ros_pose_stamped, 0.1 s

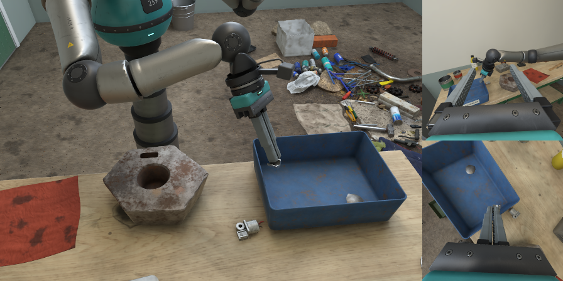R 549 -135 972, 52 -5 -86, 9 -99 12, 2. L 345 57 1200, 43 -90 -7, -90 -43 0, 80. Camera 775 -570 1436, -50 56 -66, 76 65 -3
right_pose: {position: {x: 0.5495, y: -0.1350, z: 0.9725}, orientation: {x: 0.961, y: 0.061, z: 0.265, w: 0.043}}
right_gripper: {position: 0.0019}
left_pose: {position: {x: 0.3451, y: 0.0567, z: 1.1999}, orientation: {x: 0.618, y: -0.392, z: 0.578, w: 0.362}}
left_gripper: {position: 0.0800}

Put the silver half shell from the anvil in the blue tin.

right_pose: {position: {x: 0.5815, y: -0.1092, z: 0.9443}, orientation: {x: 0.948, y: 0.138, z: 0.285, w: 0.036}}
right_gripper: {position: 0.0000}
left_pose: {position: {x: 0.3451, y: 0.0567, z: 1.1998}, orientation: {x: 0.618, y: -0.392, z: 0.577, w: 0.363}}
